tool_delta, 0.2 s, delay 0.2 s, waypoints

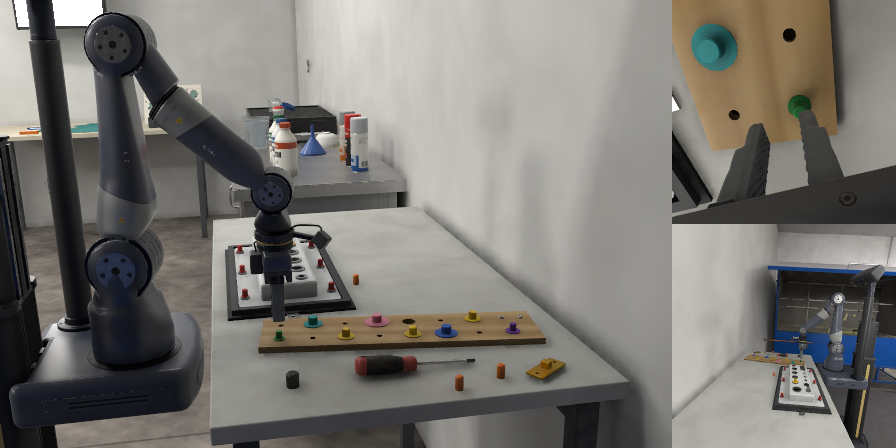R -116 471 1157, -1 100 1, 15 1 -99, 26. Base. Camera 531, -1 26 97, 100 3 0

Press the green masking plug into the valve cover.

R499514510499500500500 B501501500
